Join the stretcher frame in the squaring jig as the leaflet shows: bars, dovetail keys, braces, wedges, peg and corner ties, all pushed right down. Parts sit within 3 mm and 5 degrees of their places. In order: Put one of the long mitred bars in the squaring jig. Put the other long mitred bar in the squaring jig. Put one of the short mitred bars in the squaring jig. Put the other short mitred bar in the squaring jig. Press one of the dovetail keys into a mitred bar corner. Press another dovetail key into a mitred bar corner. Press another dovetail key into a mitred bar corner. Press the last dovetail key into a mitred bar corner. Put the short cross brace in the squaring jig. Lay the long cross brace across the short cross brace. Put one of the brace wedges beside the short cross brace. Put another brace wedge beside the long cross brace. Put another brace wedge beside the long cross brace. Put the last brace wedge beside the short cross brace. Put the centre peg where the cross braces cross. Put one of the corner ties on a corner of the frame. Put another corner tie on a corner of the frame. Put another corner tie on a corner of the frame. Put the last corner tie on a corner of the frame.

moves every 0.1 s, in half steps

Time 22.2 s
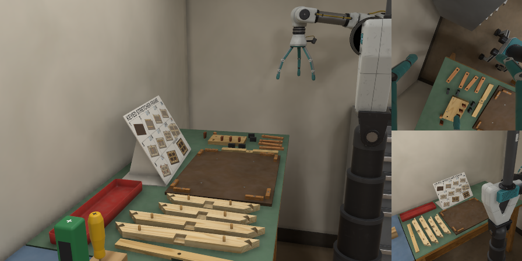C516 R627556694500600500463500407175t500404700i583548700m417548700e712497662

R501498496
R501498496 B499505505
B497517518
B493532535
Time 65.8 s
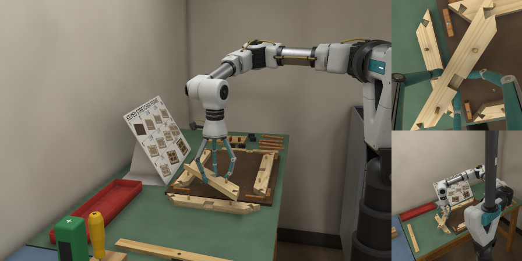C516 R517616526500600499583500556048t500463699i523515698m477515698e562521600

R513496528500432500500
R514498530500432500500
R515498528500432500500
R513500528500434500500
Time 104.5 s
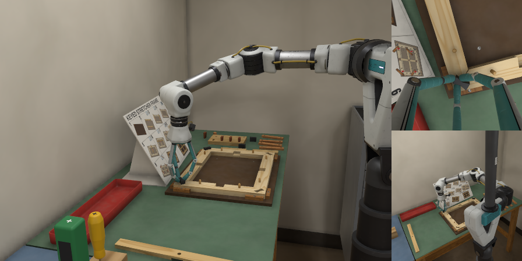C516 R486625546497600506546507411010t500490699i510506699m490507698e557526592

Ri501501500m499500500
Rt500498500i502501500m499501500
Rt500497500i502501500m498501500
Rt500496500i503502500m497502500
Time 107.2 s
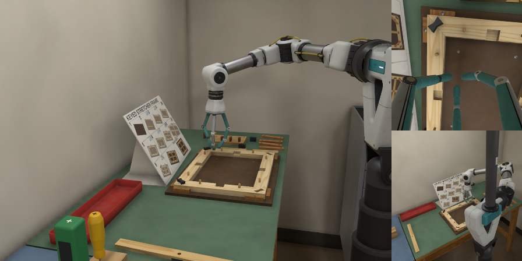C516 R522614605497600501576503435022t500483700i515509699m485509700e602519635

R574496620500476498500
R574498620500476496500
R574498620500476496500
R576498618500478496500
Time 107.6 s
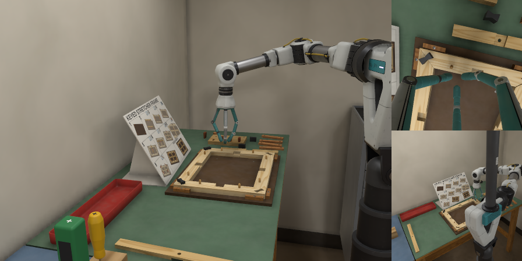C516 R534614626499600501585501447022t500483700i515509699m485509700e619521641

R576496618500478498500
R576496618500478498500
R574496618500476498500
R571500612500478498500
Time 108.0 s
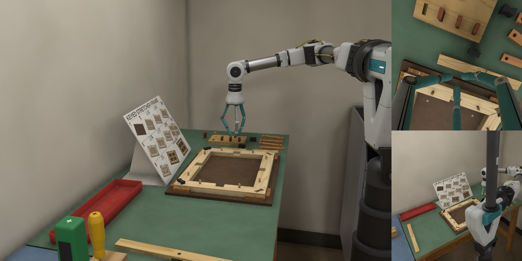C516 R547614646500600500591500459022t500483700i515509699m485509700e634524644

R559514594500482498500
R544528570500486498500
R525540539
R512540516
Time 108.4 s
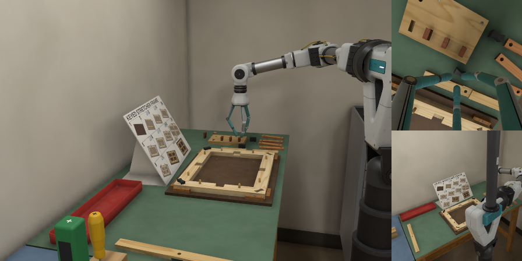C516 R554620658501600499594499466022t500483700i515509699m485509700e640525644

R506528503
hold
hold
hold
hold
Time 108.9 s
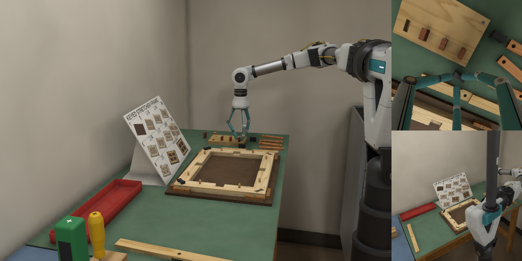C516 R554622658501600500594499466022t500483700i515509699m485509700e639526644

R500510496500500502500
R500524496
R500536496
R500538496
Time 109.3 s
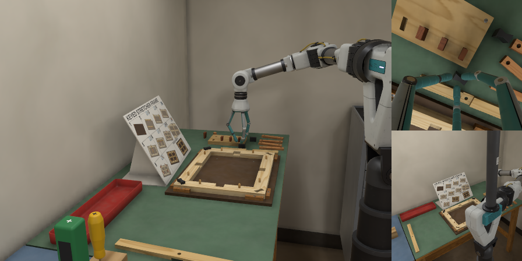C516 R554627658500600500594500466022t500483700i515509699m485509700e638526644

R500530496
R502518496
R502508496
hold
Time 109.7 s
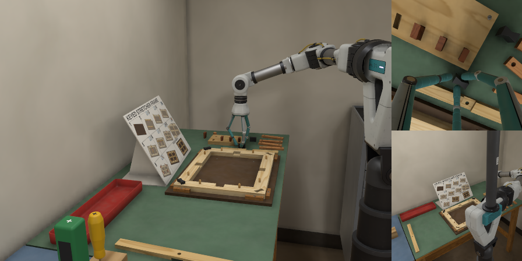C516 R554631658500600500594500466022t500483700i515509699m485509700e637527644

hold
Rt500503500i499499501m503498500
Rt500505500i497498501m505497500
Rt500505500i496498500
Rt500505500i495497500m505497500
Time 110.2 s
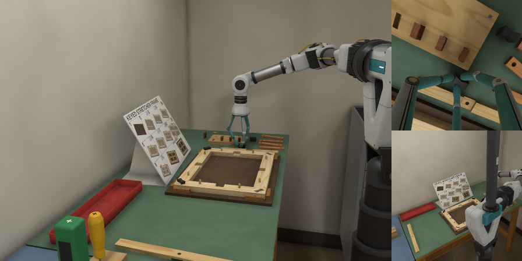C516 R554631658500600500594500466014t500487700i513507700m489506700e637527644

Rt500505500i495497500m505497500
Rt500501499i498499499m502499499
Rt500506497i492495496m508495496
Rt500511495i485492493m515491493
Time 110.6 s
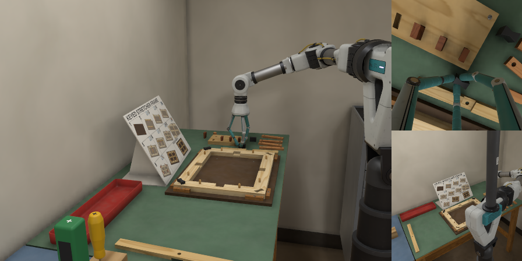C516 R554631658500600500594500466010t500489699i511506699m491505699e637527644

Rt500514495i482490492m518490492
R502494498t500513496
R502492498t500512496
R500486498
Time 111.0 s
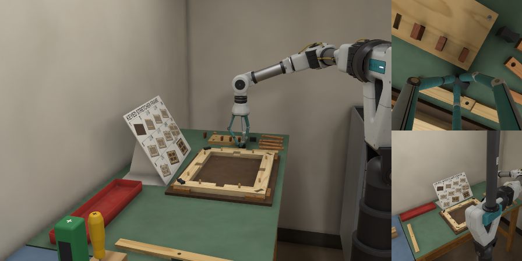C516 R554630658500600500594500466009t500491698i511506699m491505699e637527644

R500482496
R500472496
R502462496
R502446498
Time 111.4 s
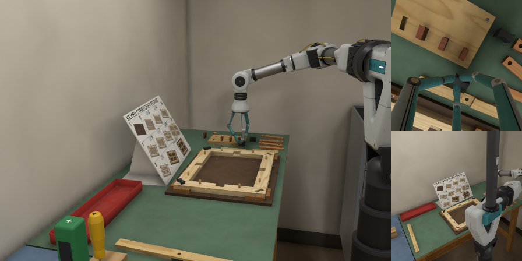C516 R554626658500600500594500466009t500491698i511506699m491505699e638526644

R504434499
R502436498
R502450496
R500470496
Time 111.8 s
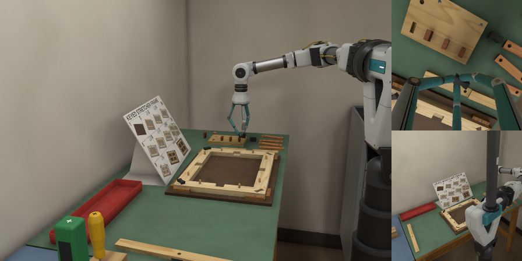C516 R554617658500600500594500466009t500491698i511506699m491505699e641525644

hold
hold
hold
R510496487498504500500
R517496474496512500500
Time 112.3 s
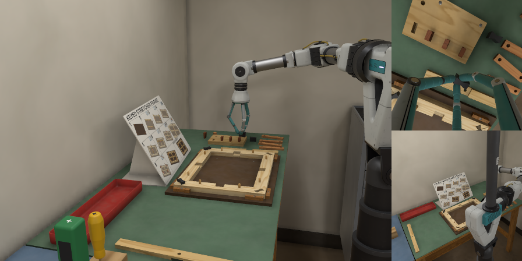C516 R554616658500600500594500466009t500491698i511506699m491505699e641525644

R532496454492522499500t500511496i482491493
R544496435488532499500
R557496416484544498500
R564496403480550500500
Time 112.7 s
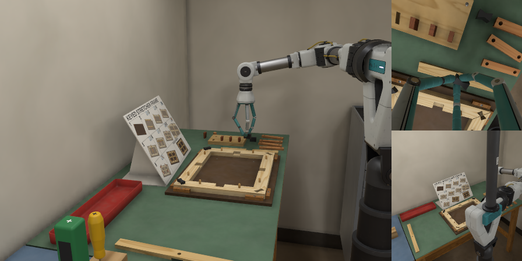C516 R560616648500600494587497451009t500491698i510506699m491505699e648526644

R571498396478554501500
R574498392477556503500
R571498396477554505500e599510480
R567498401479550505500m518491492e595510478
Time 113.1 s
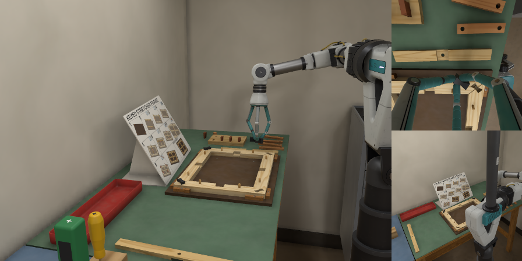C516 R570616632495599484570492429009t500491698i510506699m491505699e663527642

R555506418481540504500e583512478
R542516439485530504500e561508481
R525526463492518503500
R515530480496510501500
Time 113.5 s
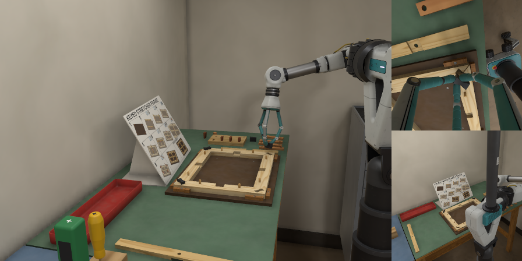C516 R578617619488596477552486416009t500491698i511506699m491505699e675528639

R507522491
hold
hold
hold
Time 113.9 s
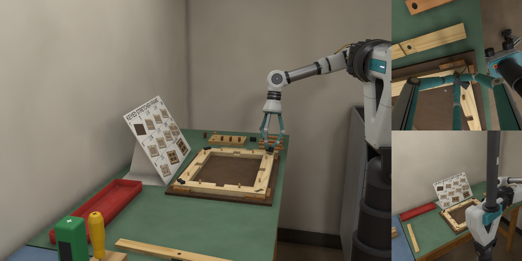C516 R579621617487596476550485415009t500491698i511506699m491505699e675528639

hold
hold
R498498498t500510497i481492493m519491492
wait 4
R502504498498500502500
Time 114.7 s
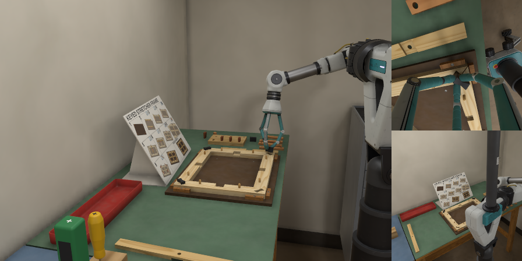C516 R579621618487596476550485415009t500491699i510506699m491505699e675528639

R502510500498502502500
R502512500503502504500
R502508496511502505500
R503502492518502504500
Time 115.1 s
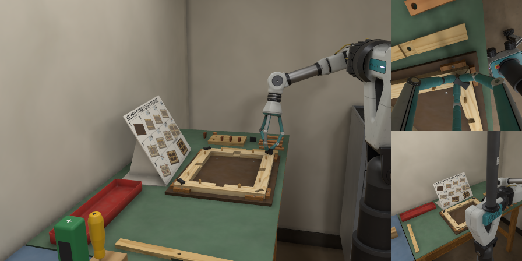C516 R579623618485596477550487414009t500491699i510506699m491505699e675528639

R503498490521502497500
R497498490522500485500
R491500489522500472500
R487502490518500472500
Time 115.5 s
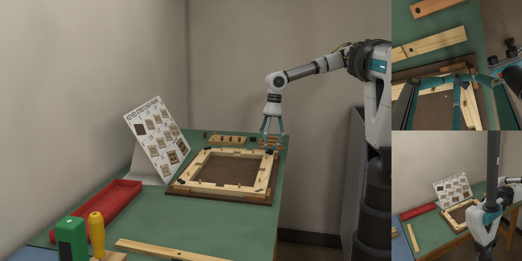C516 R579623617488599487549495413009t500491699i510506699m491505699e670527640

R489502493513500477500
hold
hold
hold
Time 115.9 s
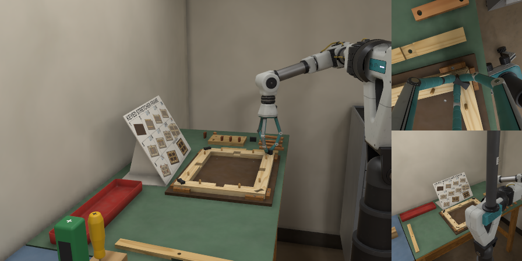C516 R578624617501600494548495412009t500491699i510506699m491506699e661526643

hold
R502504496
R502508496t500507497i486493494m514494494
R502508498t500502499i495498498m505498498
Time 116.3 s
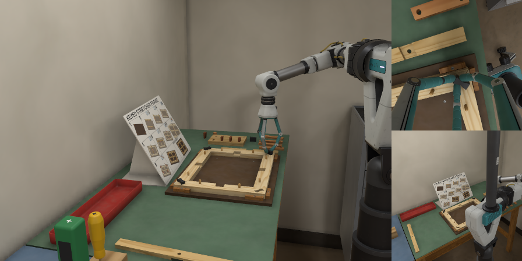C516 R578625617501600494548495413009t500491699i511506699m491506699e660526643

R502504498t500499500i501500500m499500500
Rt500499500i501501500m499501500
Rt500498500i502501500m499501500
Rt500498500i502501500m499501500
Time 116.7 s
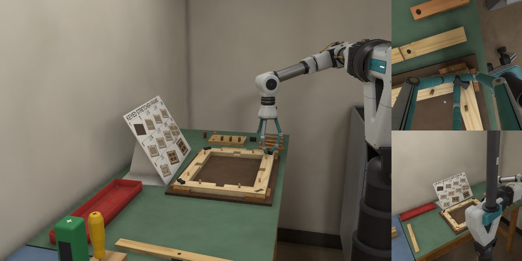C516 R578626617501600495548495413012t500489699i512507699m489507700e660526643

Rt500495501i504503501m496503500
Rt500493501i505503501m495503500
Rt500492501m495502500
Rt500493501i504502500m498500500
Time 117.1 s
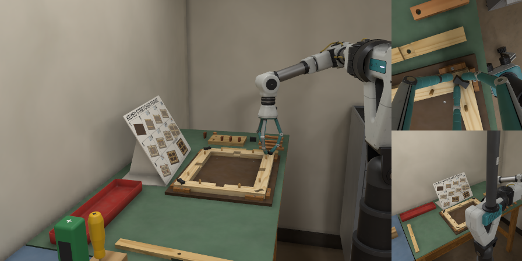C516 R578625617501600495548495413022t500484699i515509699m485509699e660526643

Rt500494501i503501500m500499500
Rt500496501i501500500
Rt500503499i493496498m506497498
Rt500509498i486492496m512493496
Rt500513496i482490493m516491493
